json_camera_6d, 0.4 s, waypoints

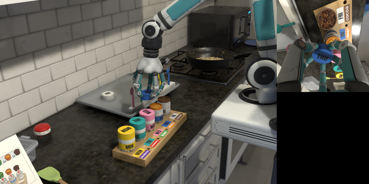R 37 2 1208, -7 94 34, -20 32 -93, 54, tips 0 -34 146, 33 -10 146, 20 28 146, -21 29 146, -34 -11 146. Base. Camera 616, -4 -92 -38
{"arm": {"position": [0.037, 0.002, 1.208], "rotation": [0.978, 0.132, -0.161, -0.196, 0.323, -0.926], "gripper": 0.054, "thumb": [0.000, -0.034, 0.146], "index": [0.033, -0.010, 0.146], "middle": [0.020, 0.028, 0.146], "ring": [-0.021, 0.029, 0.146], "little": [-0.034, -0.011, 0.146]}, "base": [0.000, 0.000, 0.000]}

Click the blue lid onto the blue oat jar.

{"arm": {"position": [0.062, 0.024, 1.201], "rotation": [0.979, 0.123, -0.164, -0.196, 0.319, -0.927], "gripper": 0.039, "thumb": [0.000, -0.022, 0.141], "index": [0.016, -0.005, 0.138], "middle": [0.010, 0.014, 0.139], "ring": [-0.011, 0.016, 0.139], "little": [-0.019, -0.006, 0.140]}, "base": [0.000, 0.000, 0.000]}
